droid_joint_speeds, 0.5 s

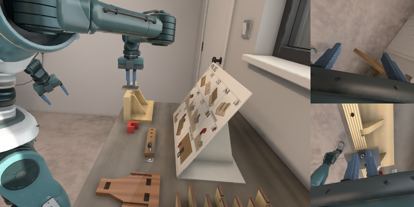R joints 84 17 -95 83 84 -83 -150, 487 -39 978, 0 -1 -100, 60 -80 1, 15. L joints -8 76 -45 134 7 -61 145, 299 316 861, 49 9 -87, 83 -36 43, 88. Torso joints 487. Base. Camera -146 -682 1240, 73 57 -37, 63 -78 5

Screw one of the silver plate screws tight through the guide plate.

[0.00, -0.01, 0.00, -0.02, 0.01, -0.01, -0.01, 1.00, 0.00, 0.00, 0.00, 0.00, 0.00, 0.00, 0.00, 0.20, 0.000, 0.000, 0.000, 0.000]
